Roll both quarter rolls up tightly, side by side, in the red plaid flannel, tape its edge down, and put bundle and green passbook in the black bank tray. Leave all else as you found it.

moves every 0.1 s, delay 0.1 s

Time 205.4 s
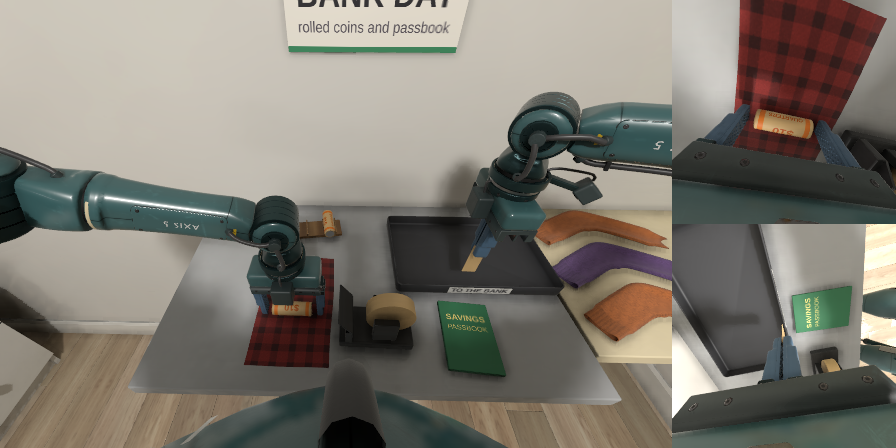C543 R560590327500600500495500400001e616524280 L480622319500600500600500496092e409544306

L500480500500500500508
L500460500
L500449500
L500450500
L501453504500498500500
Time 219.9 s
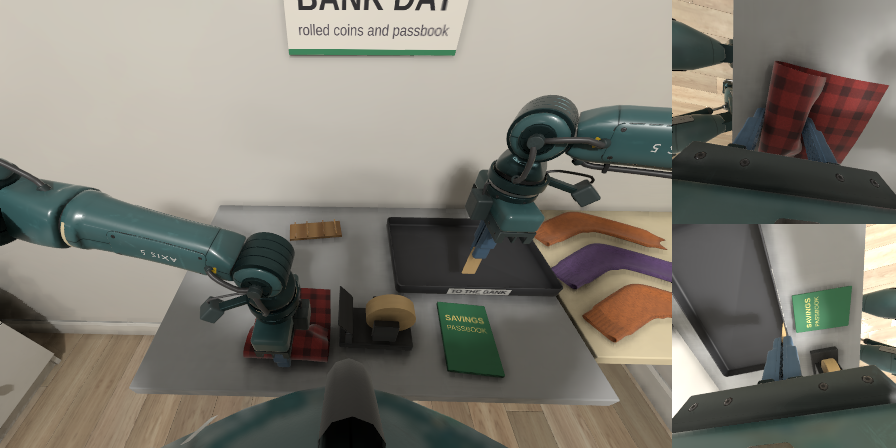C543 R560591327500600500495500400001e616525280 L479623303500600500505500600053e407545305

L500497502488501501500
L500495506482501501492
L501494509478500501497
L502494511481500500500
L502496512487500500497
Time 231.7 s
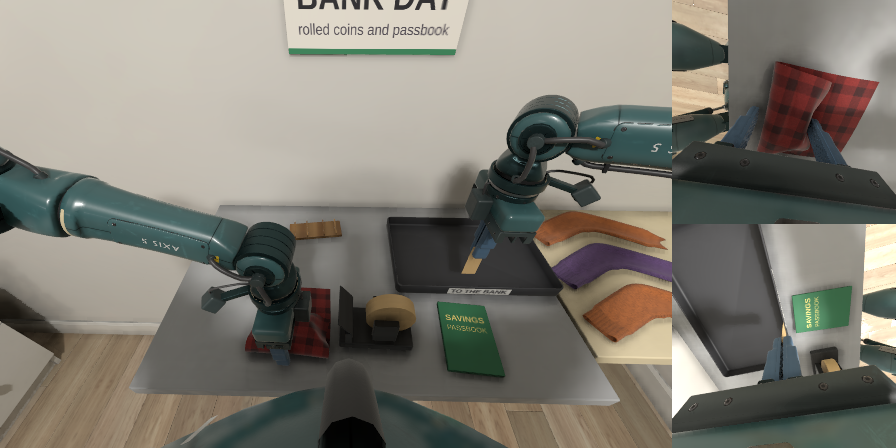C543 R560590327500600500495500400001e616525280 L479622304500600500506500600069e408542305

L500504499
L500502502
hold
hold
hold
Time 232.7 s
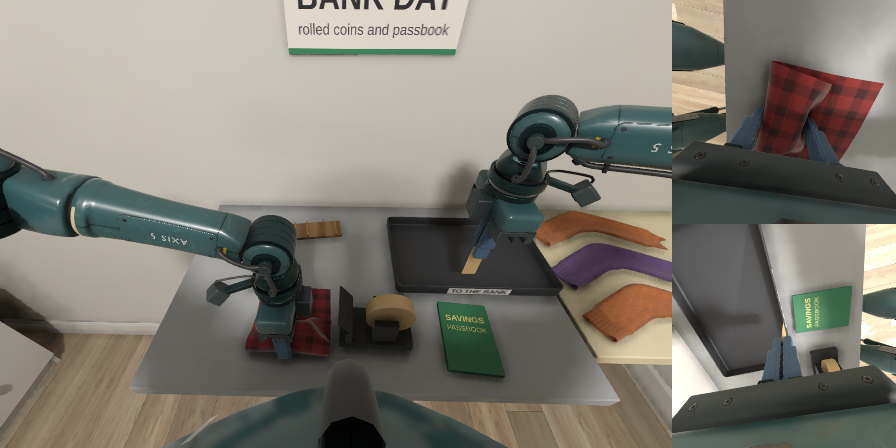C543 R560590327500600500495500400001e616525280 L479622306500600492506508599056e408543305

L501497504492500501500
L500498504492500500500
L500497505493500500500
L500497506493500500500
L501497507493500500500
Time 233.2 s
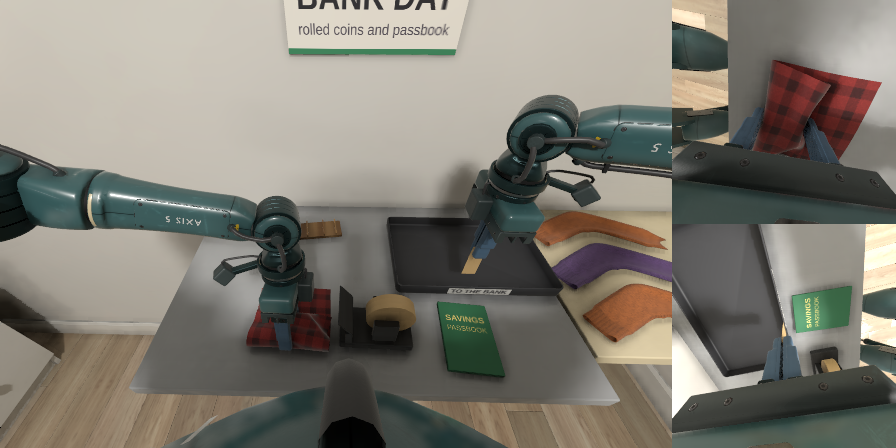C543 R560590327500600500495500400001e616525280 L480621309499598478506522597056e410544306

L501498508494500500500
L501498508495500500500
L501499505
L500500502
hold
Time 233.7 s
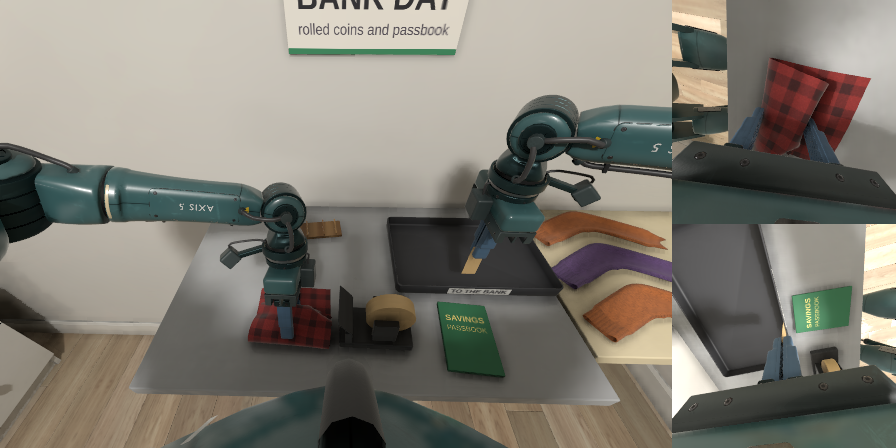C544 R560590327500600500495500400001e616525280 L480620312499595470506530595056e412545307

hold
hold
hold
L500498501494500501500
L500497502488500501500
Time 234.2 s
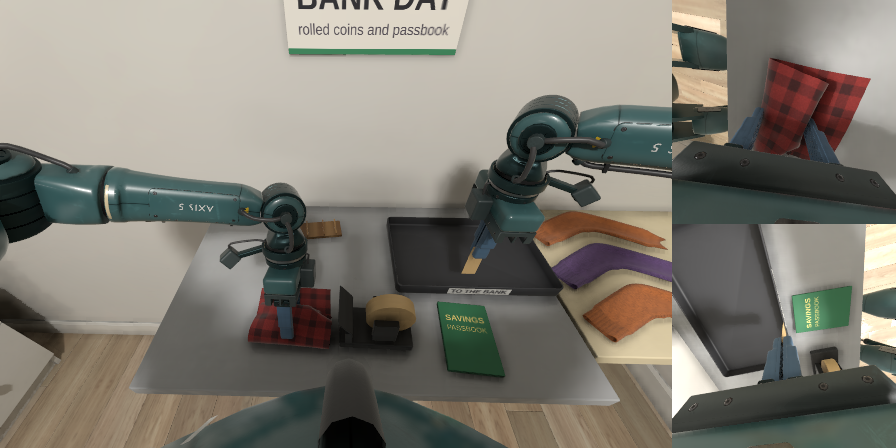C543 R560590327500600500495500400001e616525280 L480620312498595469506531595056e412545307

L501497504486500501500
L501498505489500500496
L501501503498500500500
L500504501506500500492
L499503497507500500500
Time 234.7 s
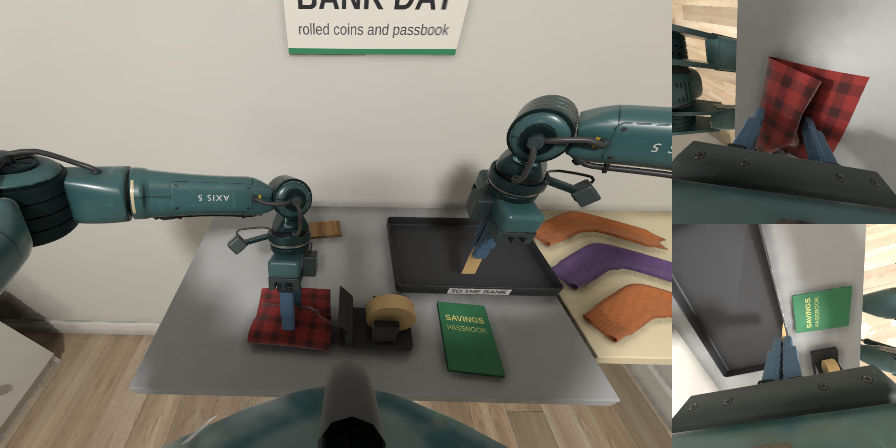C544 R560590327500600500495500400001e616525280 L480620313497591458505542590046e415547308

L499501494504500500500e496495499
L499501492503500500500e496495499
L499501491
L499502491502500500500
L499502492502500500503
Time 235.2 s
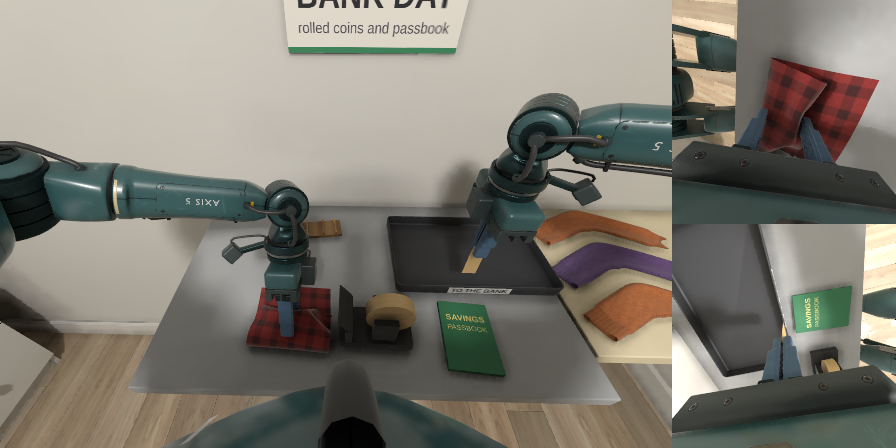C543 R560590327500600500495500400001e616524280 L480619310498592462505538592046e413545308

L499502495
hold
L500500500
hold
hold
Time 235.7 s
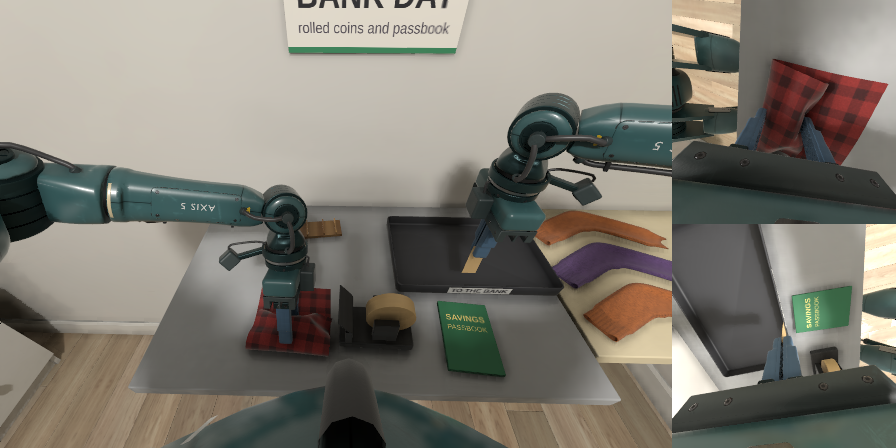C543 R560590327500600500495500400001e616524280 L480619308498593463505537593049e412544307

hold
hold
L500498500494500500500
L500496501487500500500
L500497499488500500500
L500499496492500501500
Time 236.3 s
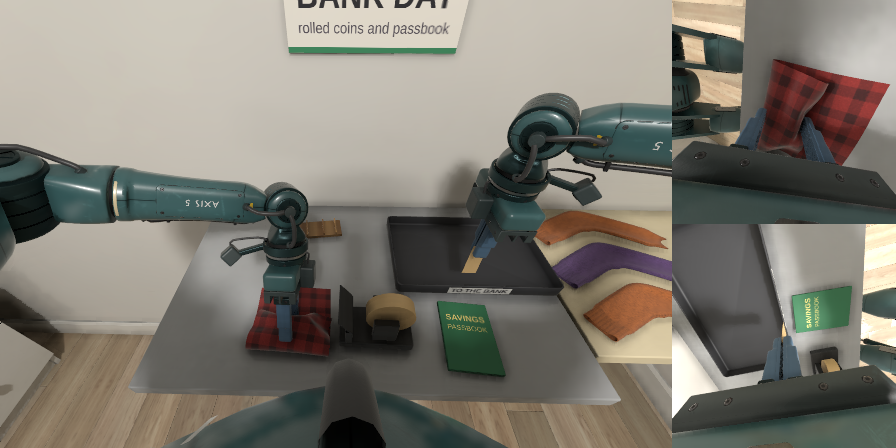C543 R560590327500600500495500400001e616524280 L480619309498590456505544590049e414546308

L500499494
L500500494
L500500495
L499501495501500500500
hold
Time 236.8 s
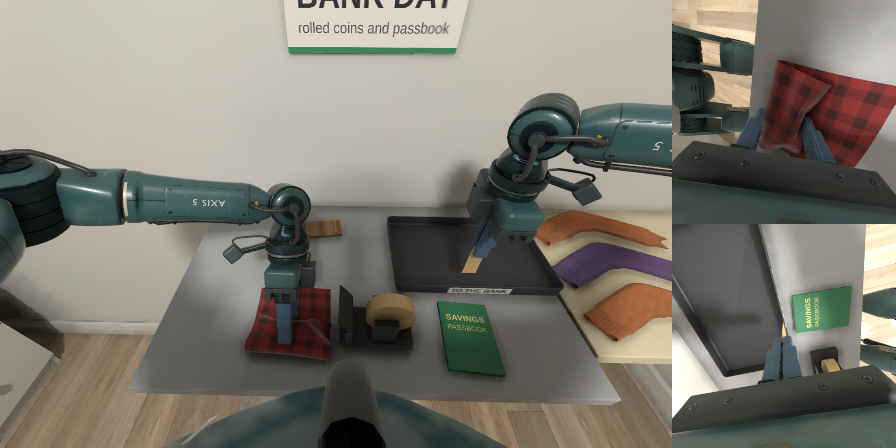C543 R560590327500600500495500400001e616524280 L480618306497586450505550586049e414547308

L500500499
hold
hold
hold
L500502500508500499500
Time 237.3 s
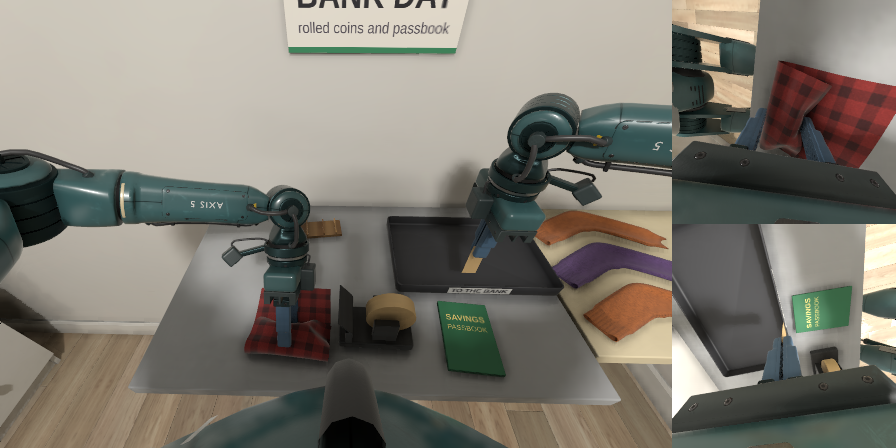C543 R560590327500600500495500400001e616524280 L479618305497587450505550587049e414547308

L500504501515500499500
L500503503511500499500
L500501506502500500495
L500501508497500500500
L500502508496500500495
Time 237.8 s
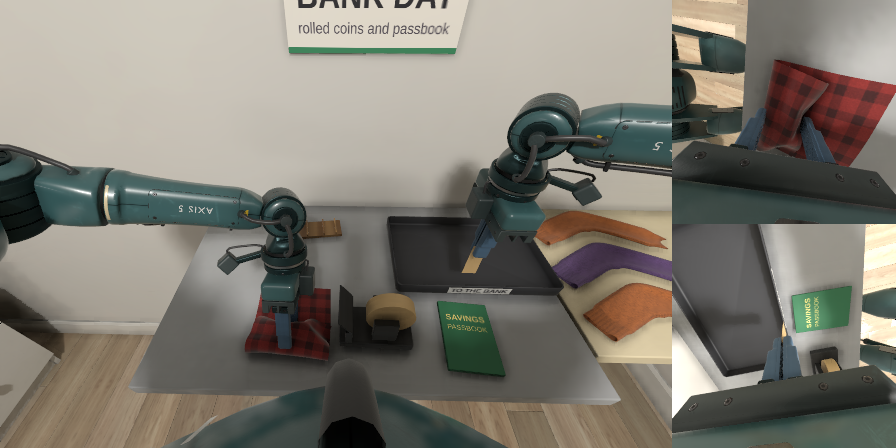C543 R560590327500600500495500400001e616524280 L480619306498592462505538592046e412545307

L501502507495500500500
L501502507495500500495
L501501507494500500500
L500500507494500501497
L501500507494500500500
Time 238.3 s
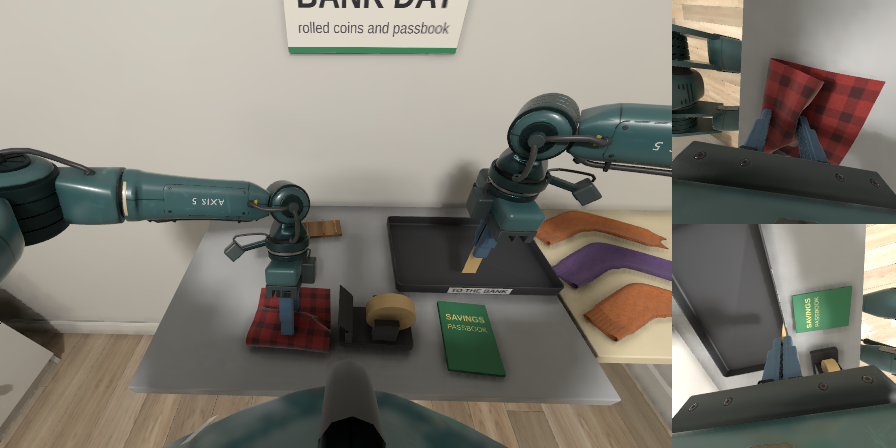C543 R560590327500600500495500400001e616524280 L480619310498589454505546588036e415547308

L501500506494500500500
hold
L500500501
hold
hold
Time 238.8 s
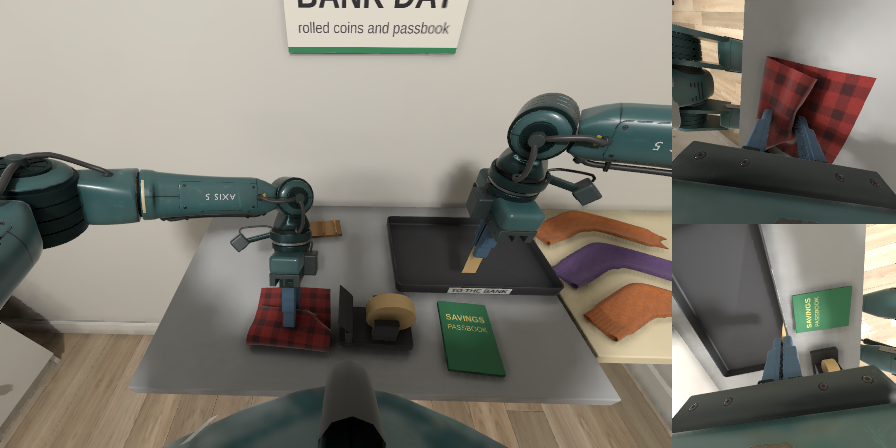C543 R560590327500600500495500400001e616524280 L480619313497585447505553585033e418549309

hold
L500498497497500500500
L499496494495500501504
L499497490499501501500
L499498488504500500508
